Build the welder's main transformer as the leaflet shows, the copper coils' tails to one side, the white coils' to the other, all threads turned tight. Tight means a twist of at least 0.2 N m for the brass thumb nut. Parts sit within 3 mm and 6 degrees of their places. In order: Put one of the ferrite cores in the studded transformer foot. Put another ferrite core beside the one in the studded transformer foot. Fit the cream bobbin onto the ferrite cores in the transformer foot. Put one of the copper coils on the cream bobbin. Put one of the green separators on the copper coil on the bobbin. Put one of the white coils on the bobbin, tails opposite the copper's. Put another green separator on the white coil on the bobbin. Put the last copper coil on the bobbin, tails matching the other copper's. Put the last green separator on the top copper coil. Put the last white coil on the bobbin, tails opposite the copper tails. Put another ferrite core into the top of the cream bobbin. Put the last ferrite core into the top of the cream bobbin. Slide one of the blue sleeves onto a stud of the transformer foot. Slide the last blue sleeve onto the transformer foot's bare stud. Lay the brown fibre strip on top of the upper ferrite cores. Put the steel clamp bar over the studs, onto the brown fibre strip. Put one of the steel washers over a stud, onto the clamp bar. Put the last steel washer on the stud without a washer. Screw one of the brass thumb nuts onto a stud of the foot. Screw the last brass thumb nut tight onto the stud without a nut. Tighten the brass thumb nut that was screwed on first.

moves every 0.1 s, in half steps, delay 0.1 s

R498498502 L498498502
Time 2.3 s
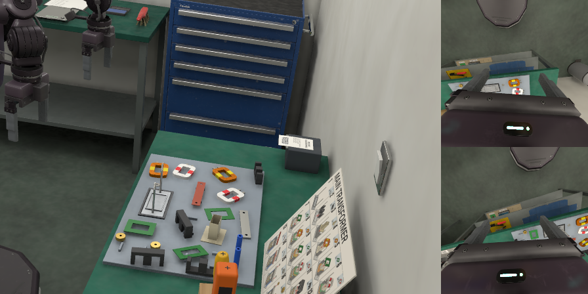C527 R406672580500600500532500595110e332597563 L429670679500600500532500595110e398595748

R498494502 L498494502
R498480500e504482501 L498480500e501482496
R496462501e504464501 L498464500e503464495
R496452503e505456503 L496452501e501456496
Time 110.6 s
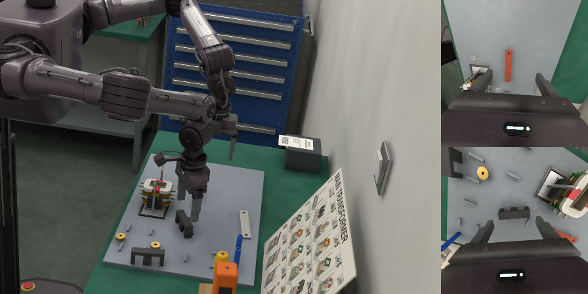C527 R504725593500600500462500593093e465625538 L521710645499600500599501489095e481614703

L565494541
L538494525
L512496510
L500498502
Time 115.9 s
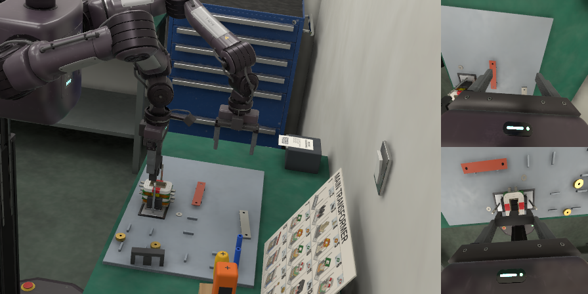C527 R478711621499600500489500401080e464600559 L533709653500600500599500489095e482614701

hold
hold
hold
hold
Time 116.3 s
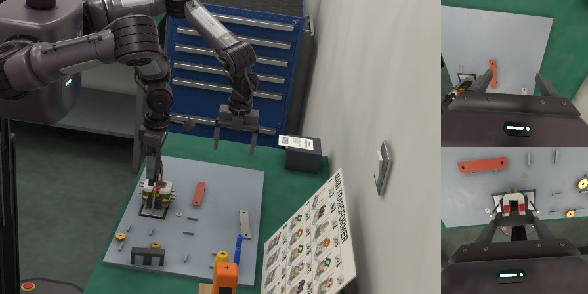C527 R478714621500600501488501401080e466602560 L533709653500600500599500489095e482614701

hold
R500506500
R498512498
R498512498
R498510498
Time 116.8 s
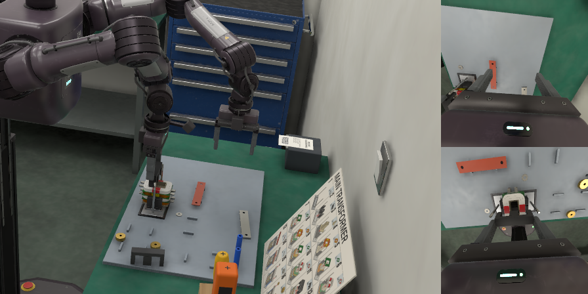C527 R478715621500600501488501401080e466603560 L533709653500600500599500489095e482614701

R498508498
R498506498
hold
R498500500
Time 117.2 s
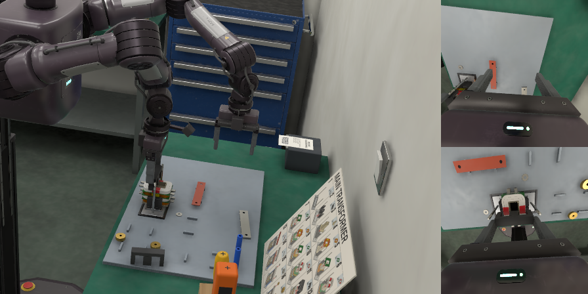C527 R478718621500600501488501401080e467605561 L533709653500600500599500489095e482614701

hold
hold
R496512499
R496524499
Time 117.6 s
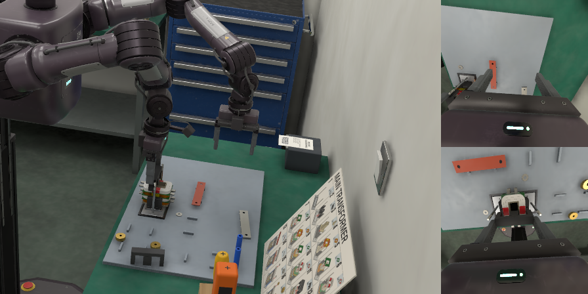C527 R478718621500600500488500401080e467605561 L533709653500600500599500489095e482614701

R496522501
R496514501
R498506498e501500508
R498500498e501500504
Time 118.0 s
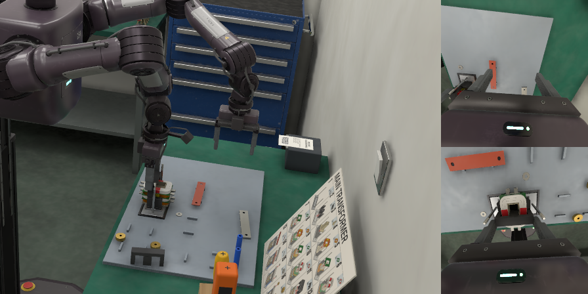C527 R478723621500600500488500401080e468608562 L533709653500600500599500489095e482614701

Re500502502
hold
R498498498500498500510
R498498498500500500507
hold
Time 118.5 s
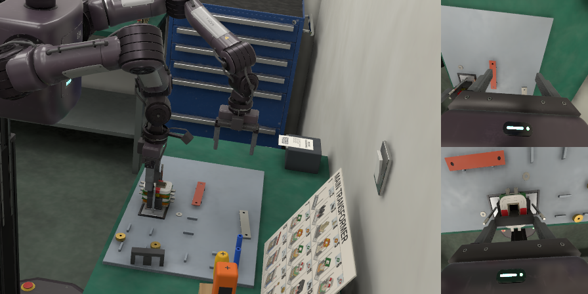C527 R478723621500600500489500401080e468608563 L533709653500600500599500489095e482614701

hold
hold
R498500500
R498496500
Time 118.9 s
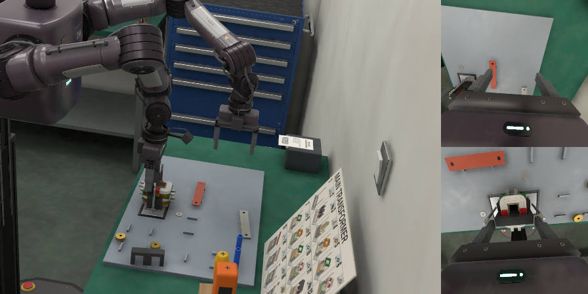C527 R478723621500600500488500401087e468608563 L533709653500600500599500489095e482614701

R498474498
R498450498
R497438492500502500500
R498438484500508500500
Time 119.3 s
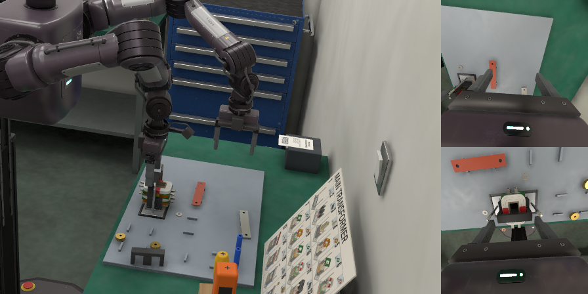C527 R478718621500600500488500401087e467604561 L533709653500600500599500489095e482614701

R499456466500518500500
R502482447500530500500
R504504421500546500500e481504436
R506516402500558500500e475510423
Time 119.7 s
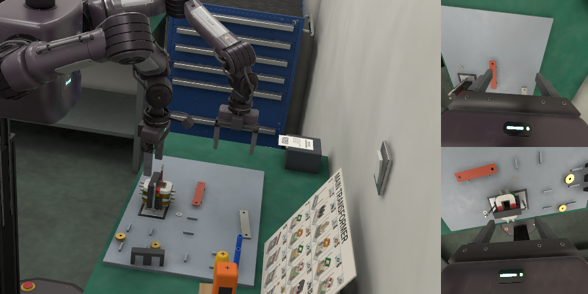C527 R478708614500600501475501403087e463600552 L533709653500600500599500489095e482614701

R505518394500562500500
R502520391498564500500
R502520393498564500500
R505518394500564500500e451546416
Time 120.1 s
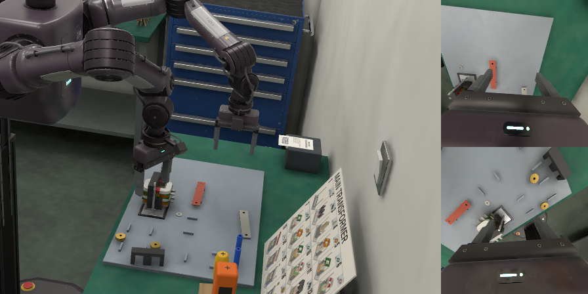C527 R480712591500600500433500426087e455603533 L533709653500600500599500489095e482614701

R507518394500564500500e442564411
R506520392498562500500e443556428
R505524396498560500500
R503530409498554498500e451542457
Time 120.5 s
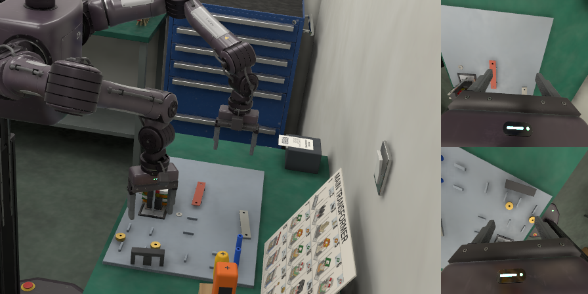C527 R482717567500600501406500466087e442615514 L533709653500600500599500489095e482614701

R501534439498538498500e472542474
R501534467500520500500e493530491
R502520488500508500500e502518498
hold
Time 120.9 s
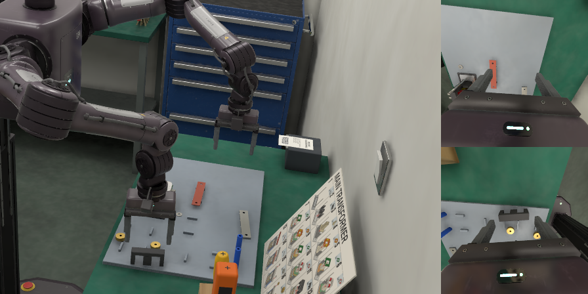C527 R482725552500600500400500496087e434622507 L533709652500600500599500489095e482614701

hold
R496498503
hold
hold
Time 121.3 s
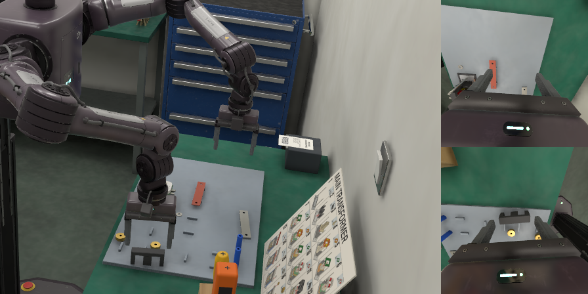C527 R483725552500600500400500497087e434624507 L533709653500600500599500489095e482614701

R498498502
R499498504
hold
hold
hold
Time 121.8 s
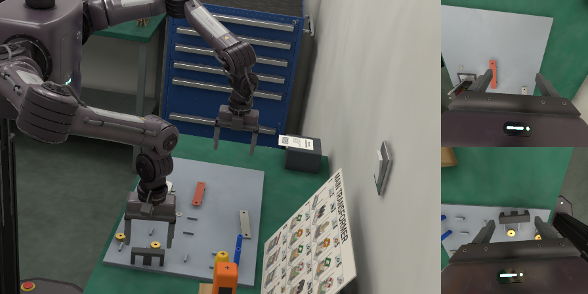C527 R483725552500600500400500497087e434624507 L533709653500600500599500489095e482614701

R498510502500500500505
R500522502
R500526502
R498522502
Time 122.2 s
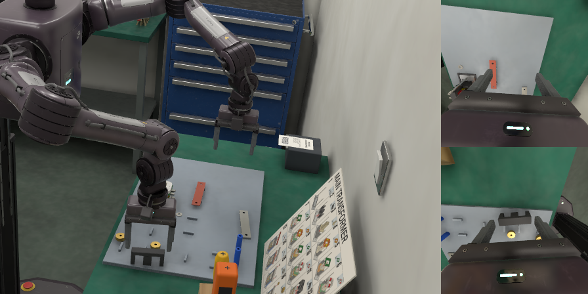C527 R483729552500600500400500497087e435625507 L533709652500600500599500489095e482614701

R498520502e506520501
R496518501e507526503
R496510501
R498502502
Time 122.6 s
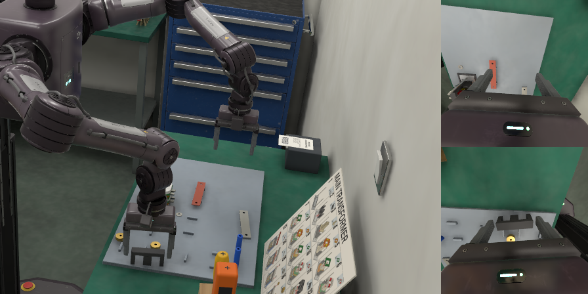C527 R483734552500600500400500497092e436629507 L533709652500600500599500489095e482615701

hold
hold
R498498500498500500480
hold
hold
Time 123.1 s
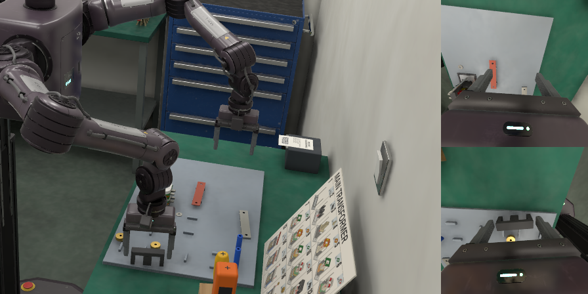C527 R483734553500600500400500497092e436629507 L533709653500600500599500489095e482614701

hold
hold
hold
R498494502
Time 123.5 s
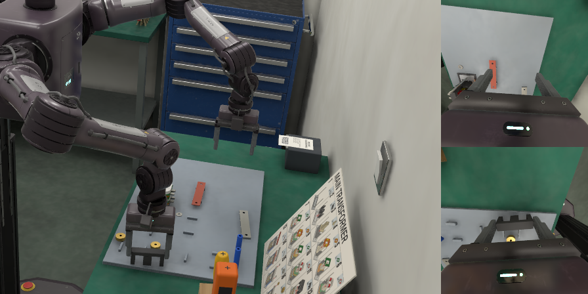C527 R483734552500600499400500497080e436629508 L533709652500600500599500489095e482615701

R499474506500498500500
R500450516500492498490
R500442540500478500500
R502446566500462500500 L496498503
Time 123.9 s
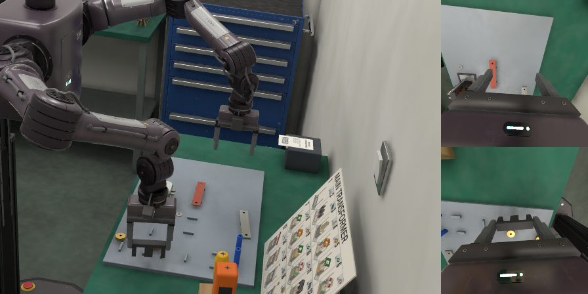C527 R483727555500600500400500492080e435627507 L533709652500600500599500489095e482614701

R505452590500446500500
R505456604500438500500e567466557
R506456610500434500500
R504456611500434500500
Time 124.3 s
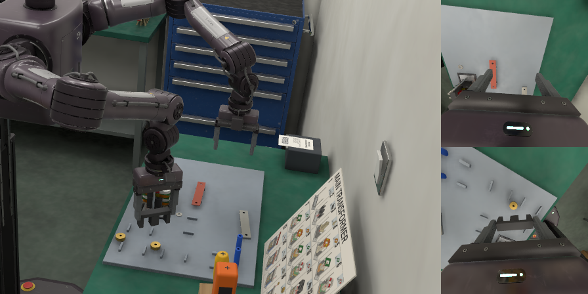C527 R484717575500600500413500451080e446621516 L533709652500600500599500489095e482614701

R504456611500436500500e561464582
R506456610502436500500e550446590
R506456608502434500500e540448593
R505458604500436500500
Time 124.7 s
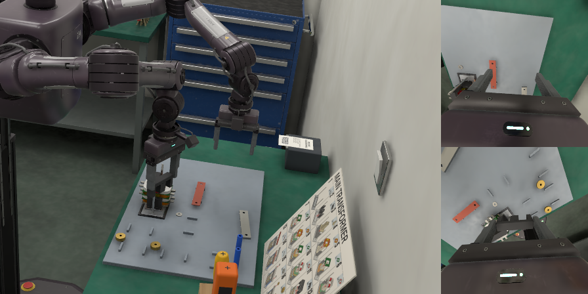C527 R486707600500600500448500415080e459611534 L533709653500600500599500489095e482614701

R505468592500446500500
R503484572502456500500
R500514544502472500500
R499540522500486500500
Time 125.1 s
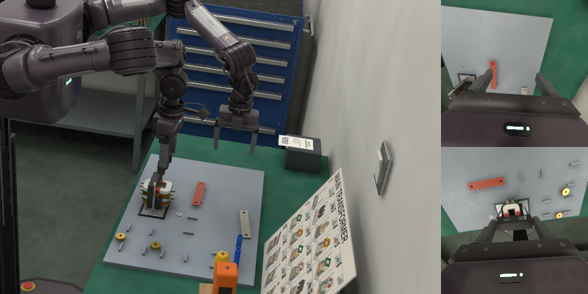C527 R487703619500600500484500401080e465606552 L533709653500600500599500489095e482614701

R499552508500494500500
R498550500
R497530496502500500500
hold
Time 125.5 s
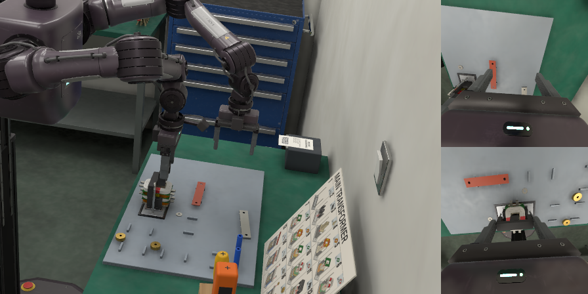C527 R487714621500600500489500401080e469611557 L533709653500600500599500489095e482614701

hold
hold
hold
hold
hold
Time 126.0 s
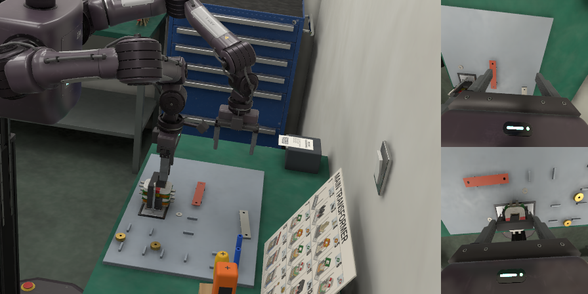C527 R487714620500600500489500401080e469612556 L533709653500600500599500489095e482614701

R497498496
hold
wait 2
R494504501
R490508499
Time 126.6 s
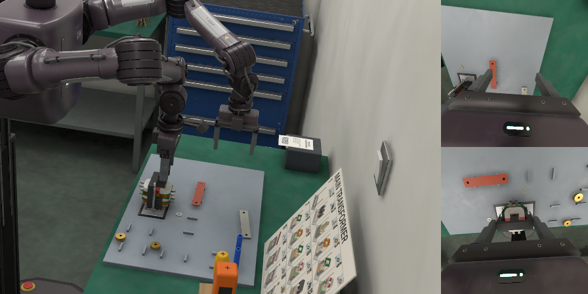C527 R487714620500600500489500401080e469612556 L533709653500600500599500489095e482614701

R492510499
R496510499
R496510501
R496508501
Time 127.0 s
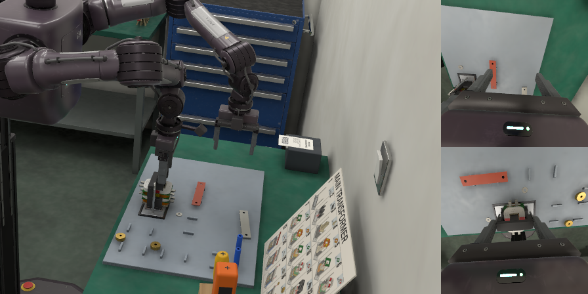C527 R486717620500600500489500401080e469614556 L533709653500600500599500489095e482614701

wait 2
R498498498
hold
R498500498
R498512500e503504508
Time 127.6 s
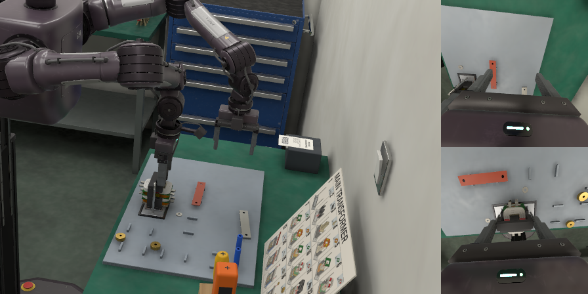C527 R486718620500600500489500401080e469615556 L533709653500600500599500489095e482614701

R498522500e504508514
R498522498e503510510
R498514498e503510506
R498506498e503510504
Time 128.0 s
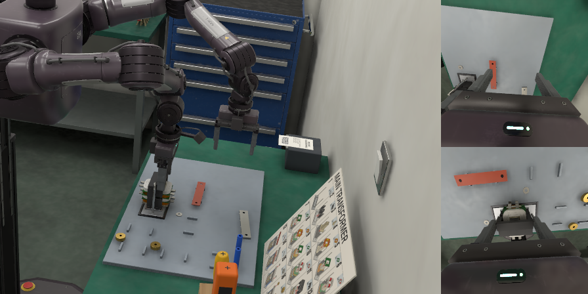C527 R486723620500600500489500401080e470616558 L533709653500600500599500489095e482614701

hold
R498498498500500500500
hold
R498500498500500500510
R498500498500500500507
hold
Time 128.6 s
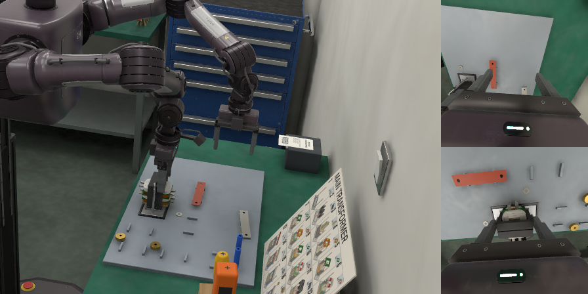C527 R486723620500600500489500401080e470617558 L533709653500600500599500489095e482614701

hold
R498494500
R498472500
R498450498
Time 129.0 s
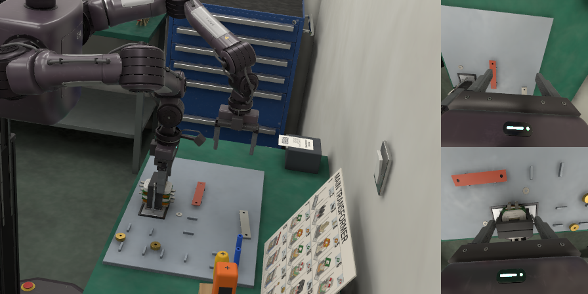C527 R486723620500600500489500401087e470617558 L533709653500600500599500489095e482614701

R501440494500506500500
R508440487500512500500
R526460472500526500500
R542484453500544500500
